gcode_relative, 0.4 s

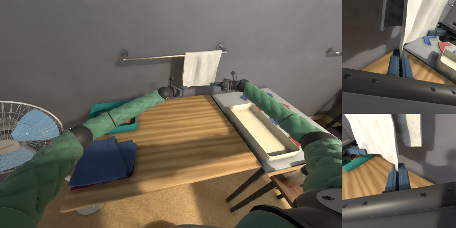R 929 -507 986, 60 78 -17, 78 -62 -5, 3. L 927 -289 985, 54 -82 -20, -83 -56 4, 3. Base. Camera 147 -24 1494, 71 -15 -69, -21 -98 0

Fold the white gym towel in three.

T1 G91 G1 X-41.9 Y-1.1 Z19.2 A-0.3 B11.9 C-1.0 S3.2
T2 G91 G1 X-41.0 Y1.5 Z20.7 A0.3 B11.6 C3.0 S2.9
